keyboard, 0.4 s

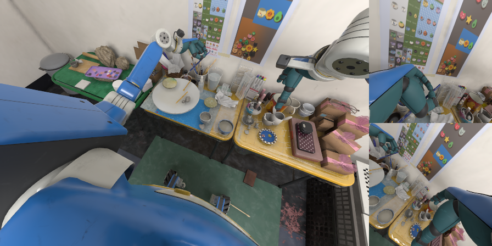R 286 298 295, 0 100 0, 42 0 91, 96, tips 15 -12 123, 21 106 124, 4 106 125. L 104 388 612, 79 53 -30, -36 1 -93, 0, tips 17 -36 107, 19 -52 107, 7 -44 64. Base. Camera 664, 0 85 53, 100 0 0

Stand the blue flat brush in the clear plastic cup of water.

L> d35 r12 w25 k2 q14 l8 thumb 1 -1 -1
